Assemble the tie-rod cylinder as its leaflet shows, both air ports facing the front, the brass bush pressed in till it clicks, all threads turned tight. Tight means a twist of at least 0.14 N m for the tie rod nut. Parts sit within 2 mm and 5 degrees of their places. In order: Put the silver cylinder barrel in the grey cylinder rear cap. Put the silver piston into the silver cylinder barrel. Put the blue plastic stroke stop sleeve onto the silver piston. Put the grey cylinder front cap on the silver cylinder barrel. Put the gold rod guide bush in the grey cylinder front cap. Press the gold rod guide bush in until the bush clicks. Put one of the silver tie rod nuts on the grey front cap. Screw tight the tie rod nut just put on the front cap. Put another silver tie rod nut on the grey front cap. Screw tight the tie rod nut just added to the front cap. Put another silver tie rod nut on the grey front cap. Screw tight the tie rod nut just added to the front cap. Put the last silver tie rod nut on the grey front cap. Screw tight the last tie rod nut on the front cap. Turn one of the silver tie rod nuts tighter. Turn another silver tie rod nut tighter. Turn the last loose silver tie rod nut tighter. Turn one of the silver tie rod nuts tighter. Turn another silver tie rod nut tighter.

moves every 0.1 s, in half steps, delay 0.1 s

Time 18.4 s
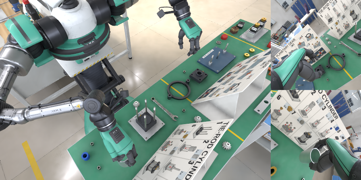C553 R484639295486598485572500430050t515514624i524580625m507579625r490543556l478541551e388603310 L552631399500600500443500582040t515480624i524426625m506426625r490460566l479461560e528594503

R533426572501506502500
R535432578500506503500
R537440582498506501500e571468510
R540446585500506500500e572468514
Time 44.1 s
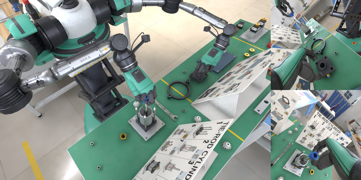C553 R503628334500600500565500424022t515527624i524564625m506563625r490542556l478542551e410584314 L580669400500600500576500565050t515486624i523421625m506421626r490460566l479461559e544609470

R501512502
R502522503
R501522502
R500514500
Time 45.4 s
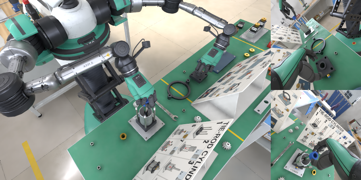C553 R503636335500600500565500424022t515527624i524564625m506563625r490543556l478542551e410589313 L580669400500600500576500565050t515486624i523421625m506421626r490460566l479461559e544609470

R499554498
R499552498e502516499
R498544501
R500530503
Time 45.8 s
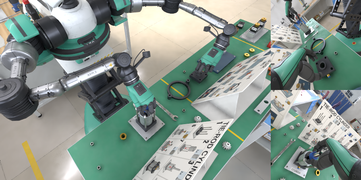C553 R503648335500600500565500424022t515526624i524564625m506563625r490543556l478542551e411593313 L580669400500600500576500565050t515486624i523421625m506421626r490460566l479461559e544610470

R500520500
R500510500
hold
hold
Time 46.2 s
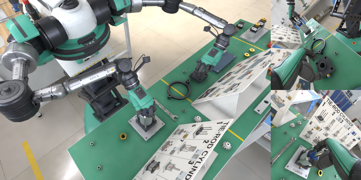C553 R503651335500600500565500424022t515526624i524564625m506563625r490543556l478542551e411595313 L580669400500600500576500565050t515486624i523421625m506421626r490460566l479461559e544610470

R500500500
Rt500511497i499496499m500494497
Rt500504499i500499499m500498499
Rt500499500i500501500m500501500
R500498500t500499500i500501500m500501500
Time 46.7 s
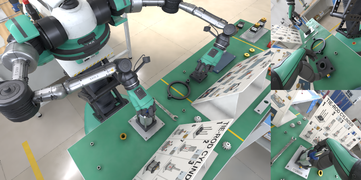C553 R503651335500600500565500424025t515525624i524565625m506564625r490543556l478542551e411595313 L580669400500600500576500565050t515486624i523421625m506421626r490460566l479461559e544610470

Rt500498500i500502500m500502500
Rt500498500i500503500m500502500
Rt500495500i500506500m500508500r500499501l500499501
Rt500490500i500511501m500513500r500499502
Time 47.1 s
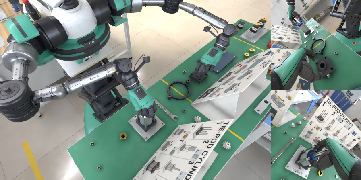C553 R503651335500600500565500424033t515521624i524570625m506569625r490542556l478541551e411595313 L580669400500600500576500565050t515486624i523421625m506421626r490460566l479461559e544610470

Rt500490500i500512501m500513500r500498506l501498505
Rt500493500r500499504l501499504
Rr500499503l501499506
Rr500498503
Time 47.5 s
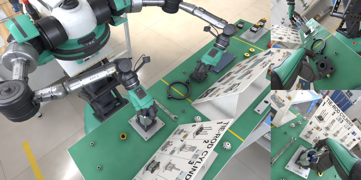C553 R503651335500600500565500424052t515513624i524580626m506580625r490541561l479540556e411595313 L580669400500600500576500565050t515486624i523421625m506421626r490460566l479461559e544610470

Rr500498503l500499504
Rr500499503l500500502
hold
Rr500501501
R500496500r500501501
R500476500r500501501
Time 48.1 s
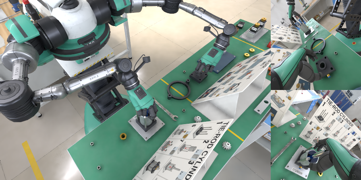C553 R503651335500600500565500424052t515513624i524580626m506580625r490540565l478539559e411595313 L580669400500600500576500565050t515486624i523421625m506421626r490460566l479461559e544610470

R500452500r500501501
R500430500r500500501
R497418500e494462502
R481422491e479462498
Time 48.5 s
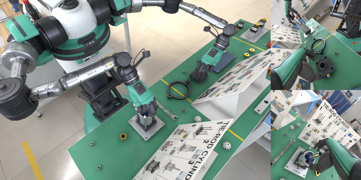C553 R503640335500600500565500424052t515513624i524580626m506580625r490540566l478539559e410589313 L580669400500600500576500565050t515486624i523421625m506421626r490460566l479461559e544610470

R464434482e457470492
R436462467500498500500
R414488454
R403502449501496502500
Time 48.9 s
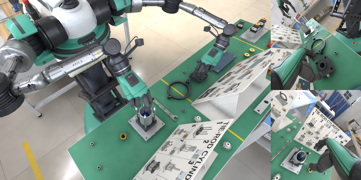C553 R491629328500600500566499425052t515513624i524580626m506580625r490540566l478539559e395586311 L580669400500600500576500565050t515486624i523421625m506421626r490460566l479461559e544610470

R402504450501496502500
R403504452e383512509
R406502452500498500500e381508520
R406502452500496500500
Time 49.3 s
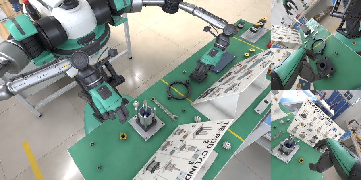C553 R472629318500600500567500426052t515513624i524580626m506580625r490540566l478539559e369589312 L580669400500600500576500565050t515486624i523421625m506421626r490460566l479461559e543609470

R405504451501496502500
R407504451
R411502453501498502500
R415502458500496500500
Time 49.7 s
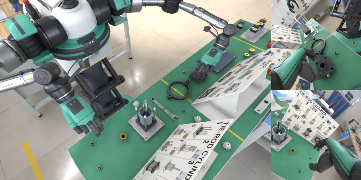C553 R452630307500600500569500428052t515513624i524580626m506580625r490540566l478539559e347594322 L580669400500600500576500565050t515486624i523421625m506421626r490460566l479461559e544609470

R419502460
R427502462502498499500
R438502466
R454502474
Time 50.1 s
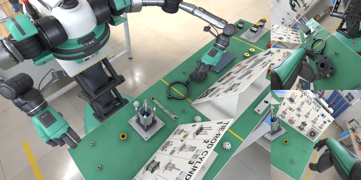C553 R435631299501600500570499429052t515513624i524580626m506580625r490540566l478539559e333596334 L580669400500600500576500565050t515486624i523421625m506421626r490460566l479461559e544609470

R469500485
R485500493
R496500498
hold
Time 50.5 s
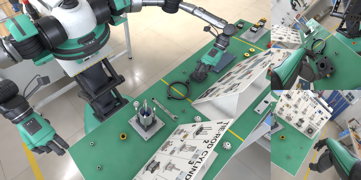C553 R429631296501600500570500429052t515513624i524580626m506580625r490540566l478539559e331597338 L580669400500600500576500565050t515486624i523421625m506421626r490460566l479461559e544609470

hold
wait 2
R500500500500498500500
hold
hold
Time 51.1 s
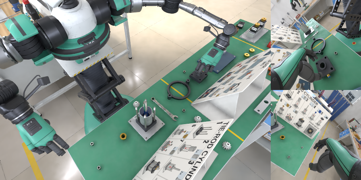C553 R429631296500600500571500430052t515513624i524580626m506580625r490540566l478539559e331597337 L580669400500600500576500565050t515486624i523421625m506421626r490460566l479461559e544609470

hold
L495510506t500495500i501504500m500506499
L490522510
L491528509t500495500i500505500
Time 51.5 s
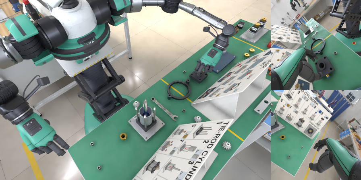C553 R429631296500600500571500430052t515513624i524580626m506580625r490540566l478539559e331597337 L579671401500600500576500565044t515483624i524423625m506425625r490460566l479461559e543610471

L495526504t500496500i500505500m500504500
L498522501t500496500m500504500
L498518501t500496500i500504500m500504500
L500510500t500496500i500504500m501504500
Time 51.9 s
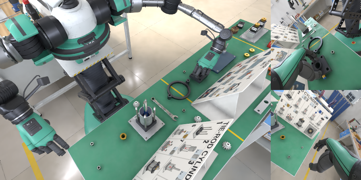C553 R429631296500600500571500430052t515513624i524580626m506580625r490540566l478539559e331597337 L578676402500600500576500565034t515479624i524429625m506430625r490460566l479461559e543611472

Lt500496500i500504500m501504500
L500510500t500495500i500504500m500504500
Lt500495500i500504500m500504500
Lt500494500i500499500m500499500
Lt500493500
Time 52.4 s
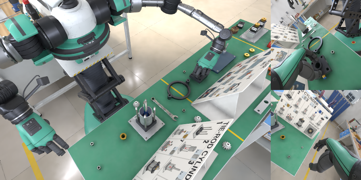C553 R429631296500600500571500430052t515513624i524580626m506580625r490540566l478539559e331597337 L578676402501600500576499565032t515479625i524431625m507433625r490460566l479461559e543611471

Lt500492499
Lt500492499
Lt500491499
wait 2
L497486500
L498460497498498501500t500495499
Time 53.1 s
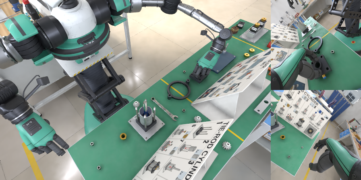C553 R429631296500600500571500430052t515513624i524580626m506580625r490540566l478539559e331597337 L578675402501600501576499565029t515475625i524430625m507431625r490460566l479461559e543611472

R500498500 L493432478498490501500t501487497i499507499m499507498r500500499l500500499
L485424456498480501500t501485495i499509498m499508497r500500497l500500498
L476434431498470501500t501485495i499508498m500508497l500500497e503480498
L469448414500460500500t499503502i500501501m500501502r500500501l500500501
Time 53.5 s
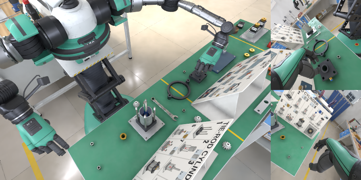C553 R429631296500600500571500430052t515513624i524580626m506580625r490540566l478539559e331597337 L576662395500600500569500573008t516461621i523437624m506438623r490460564l479461558e543607473

L459454406500456500500i501500502m500500503
L449454411498454501500t499507504m500500503
L437454420498454501500t500499501i500504500m500504500
L428454426498454501500t500496500i500506500m500505500
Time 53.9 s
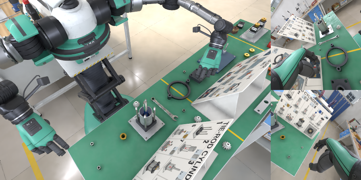C553 R429631296500600500571500430052t515513624i524580626m506580625r490540566l478539559e331597337 L567652376500600500542500591012t515465624i524438626m506439626r490460566l479461559e544605471

L424456430497454500500t500495500i500506500m500506500
L422456431499454498500t500496500i500505500m500505500
L422456431500454500500t500496500i500506500m500506500e509482461
L422456431498454501500t500496500i500506500m500505500
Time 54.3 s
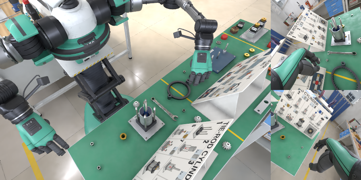C553 R429631296500600500571500430052t515513624i524580626m506580625r490540566l478539559e331597337 L550643360500600500509500600000t515460624i524444626m506445626r490460566l479461559e545602465

L422456433498454501500t501489496i499506497m500505497r500500499
L418456436498456501500t503476490i497512495m499511494r500500497l500500498
L413458442498456501500t503472487i496512494m499513492l501500497
L408458449500456500500t502483493i498508497m499509496r500500497l501499497e493474406
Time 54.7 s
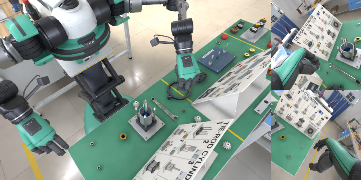C553 R429631296500600500571500430052t515513624i524580626m506580625r490540566l478539559e331597337 L533633346500600499476501597000t515454623i524449625m506449624r490460564l478461558e546599449

L404460456500458500500t501493498i499504499m501504499r500500497l501499497e486468403
L402462465500460500500t501501500i501501500m502500500r500500497e478470402
L408468473500464500500r500500497l500500498e471472407
L420472479498470501500r500499498l500499498e468474419
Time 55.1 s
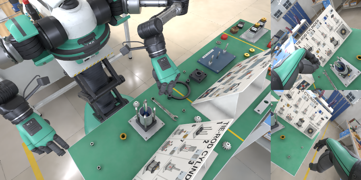C553 R429631296500600500571500430052t515513624i524580626m506580625r490540566l478539559e331597337 L511624337500600499445501584000t515456624i524448626m506448625r490460560l479460555e542593429

L448492486500482500500m499501500l500500499e478486449
L475510493500492500500r500499500
L492512499501496502500t500498499l500501501
L498506501m500501499r500500501
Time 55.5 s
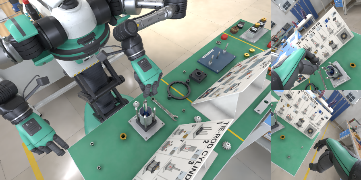C553 R429631296500600500571500430052t515513624i524580626m506580625r490540566l478539559e331597337 L503625335500600499438501578000t515456624i524448626m505448626r490459560l478460554e539591422

hold
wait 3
Lt500497499
hold
Li499502499
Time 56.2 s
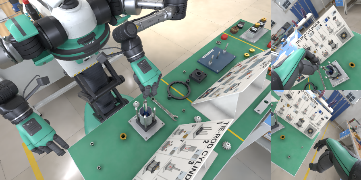C553 R429631296500600500571500430052t515513624i524580626m506580625r490540566l478539559e331597337 L503625335500600500438500578000t515456623i524448625m505448625r490459560l478460554e539591421

hold
L502498503500502500500t500498499i499501499
L515498514500508500500t500506501i500494501m500494501r500500501l501500502
L532500526500518500500t500520502i502482502m501481502r500500502l501501504
L553514545500530500500t500529501i501478500m501473500
L572530561500540500500t500525500i499477499m501477499r500500502l500500504
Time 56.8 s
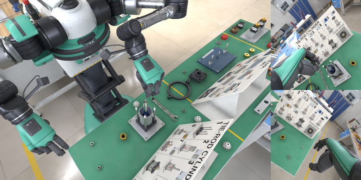C553 R429631296500600500571500430052t515513624i524580626m506580625r490540566l478539559e331597337 L508625338500600500445500584014t515466625i525438627m506437626r490459562l479461557e543594432

L581540570500544500500r500500502l500500502e525528633
L581542570500544500500r500500502e512520632
L580542568500544500500i500498500m500499500r500500502
L578542567500546500500
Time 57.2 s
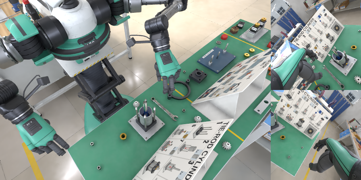C553 R429631296500600500571500430052t515513624i524580626m506580625r490540566l478539559e331597337 L527635355500600500479500598052t515486624i523419625m506419625r490459564l479461560e546599459

L580540565500546500500r500501501
L581542567500544500500r500501501
L582542569500544500500
L581542570502546499500
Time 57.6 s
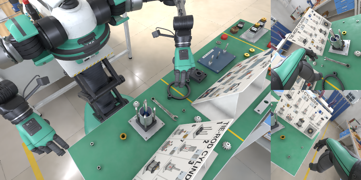C553 R429631296500600500571500430052t515513624i524580626m506580625r490540566l478539559e331597337 L542643368500600499508501600052t515487624i524420625m506419625r490460566l479461560e543601477

L580542568502546499500
L578542567500546500500
L580542565500546500500
L581542567502546499500e505506486
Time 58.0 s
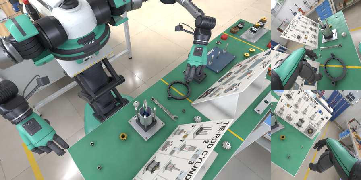C553 R429631296500600500571500430052t515513624i524580626m506580625r490540566l478539559e331597337 L562653384500600499544501590052t515487624i524420625m506419625r490460566l479461560e541603480

L578542567502546499500e506508478
L576540563500544500500e511512465
L563542556502538499500
L548540542500530497500
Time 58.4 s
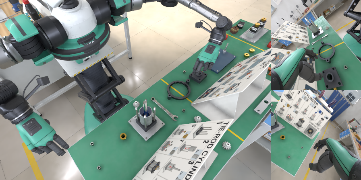C553 R429631296500600500571500430052t515513624i524580626m506580625r490540566l478539559e331597337 L577662398499600499570501572052t515487624i524420625m506419625r490460566l479461560e543606474

L527536523502516499500
L510530507502506499500
L501518502
hold
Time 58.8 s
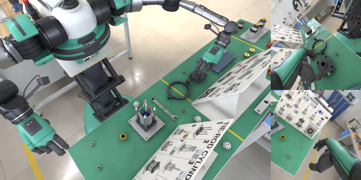C553 R429631296500600500571500430052t515513624i524580626m506580625r490540566l478539559e331597337 L581668401500600499575501566052t515487624i524420625m506419625r490460566l479461560e544608471

hold
hold
hold
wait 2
L490510503t500495500i500505500m500505500
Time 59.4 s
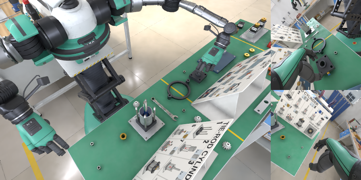C553 R429631296500600500571500430052t515513624i524580626m506580625r490540566l478539559e331597337 L581668401500600500575500566052t515487624i524420625m506420625r490460566l479461560e544608471

L481520504
L484528505t500495500i500505500
L490528503t500496500i500505500m500505500
L496526501t500496500i500505500
